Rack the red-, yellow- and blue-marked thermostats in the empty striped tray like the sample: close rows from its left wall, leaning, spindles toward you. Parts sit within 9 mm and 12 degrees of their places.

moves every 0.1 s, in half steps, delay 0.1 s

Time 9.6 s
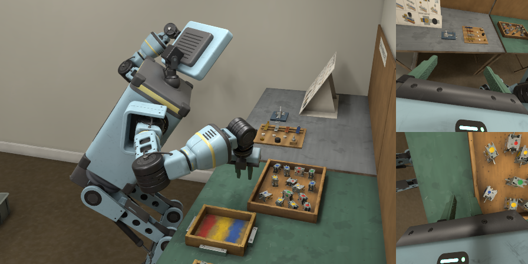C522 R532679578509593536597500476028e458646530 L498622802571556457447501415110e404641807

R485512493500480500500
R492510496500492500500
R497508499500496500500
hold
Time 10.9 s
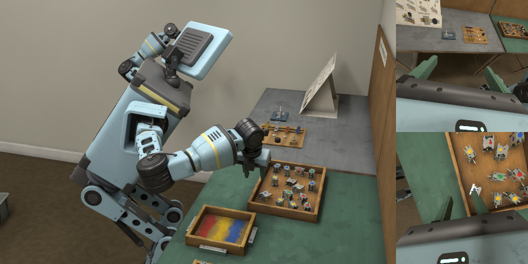C522 R544676572519591537588500453045e462647531 L498622802571556457447501415110e404641807

R592502472506564493500e537498508
R590510473504564492500e538504510
R588512474504564492500
R582518479504558492500
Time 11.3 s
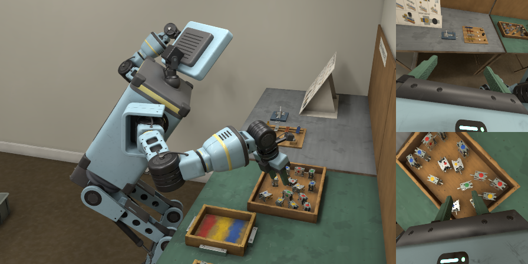C522 R564676566539589526555500417045e471647533 L498622802571556457447501415110e404641807

R566522482502546493500
R543520489500530496500
R523516494499516498500
R510510498
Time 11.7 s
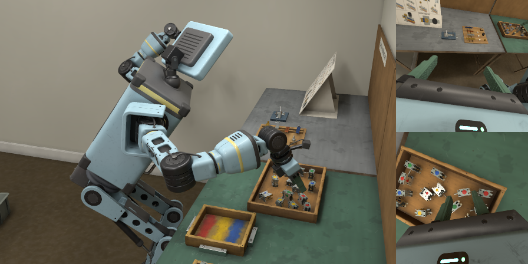C522 R578680562549586512524500403045e479649535 L498622802571556457447501415110e404641807

R504506499
hold
R500502500
hold
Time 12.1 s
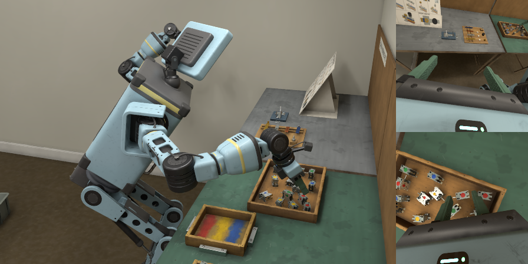C522 R579682562550586511521500402045e480649536 L498622802571556457447501415110e404641807

hold
hold
R501518502
R503536503
R505538502499502498500
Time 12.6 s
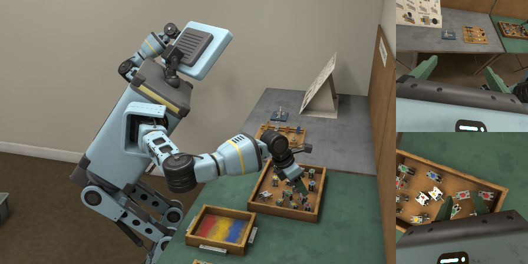C522 R579685562549586511521500402045e479650536 L498622802571556457447501415110e404641807

R504530500
R503520501500500500500
R502510499500500500483
hold
